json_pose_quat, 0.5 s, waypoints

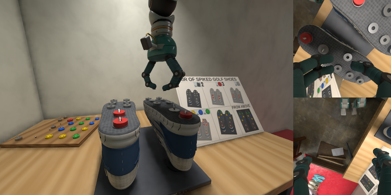R 412 -152 347, 0 0 -100, 1 100 0, 126, tips 0 -75 146, 12 74 147, -12 74 147. L 413 255 221, 0 0 -100, -10 99 0, 30, tips 0 24 130, 12 -24 131, -12 -23 131. Base. Head 46 11. Camera 171 66 256, 68 70 -19, 72 -70 0
{"right": {"position": [0.412, -0.152, 0.347], "rotation": [0.000, -0.003, -1.000, -0.002], "gripper": 0.126, "thumb": [0.000, -0.075, 0.146], "index": [0.012, 0.074, 0.147], "middle": [-0.012, 0.074, 0.147]}, "left": {"position": [0.413, 0.255, 0.221], "rotation": [0.002, 0.050, -0.999, 0.001], "gripper": 0.030, "thumb": [0.000, 0.024, 0.130], "index": [0.012, -0.024, 0.131], "middle": [-0.012, -0.023, 0.131]}, "base": [0.000, 0.000, 0.000], "head": [0.798, 0.193]}

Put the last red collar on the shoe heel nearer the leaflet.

{"right": {"position": [0.412, -0.151, 0.347], "rotation": [0.000, -0.003, -1.000, -0.001]}, "left": {"position": [0.343, 0.441, 0.221], "rotation": [-0.001, -0.084, -0.996, 0.000], "index": [0.012, -0.023, 0.130]}}
